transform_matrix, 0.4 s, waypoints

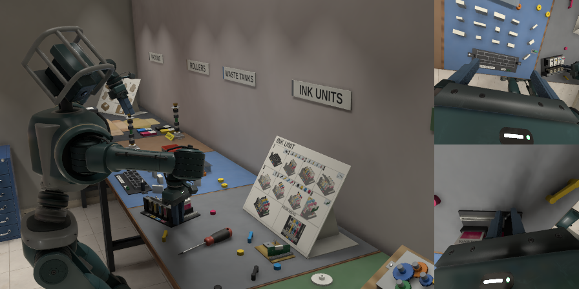R 341 -139 20, -1 1 -100, -82 -58 0, 19. L 316 387 319, 33 -16 -93, -2 -99 16, 110. Base. Camera -112 -1585 703, 38 89 -27, 92 -40 -4
right matrix: 0.577 -0.816 -0.008 0.341 -0.816 -0.577 0.006 -0.139 -0.010 0.003 -1.000 0.020; gripper: 0.019
left matrix: 0.945 -0.025 0.325 0.316 0.028 -0.987 -0.158 0.387 0.325 0.158 -0.932 0.319; gripper: 0.110
base: 0.000 0.000 0.000

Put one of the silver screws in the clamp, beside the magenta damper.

right matrix: 0.577 -0.816 -0.008 0.341 -0.816 -0.577 0.007 -0.139 -0.010 0.002 -1.000 0.020; gripper: 0.018
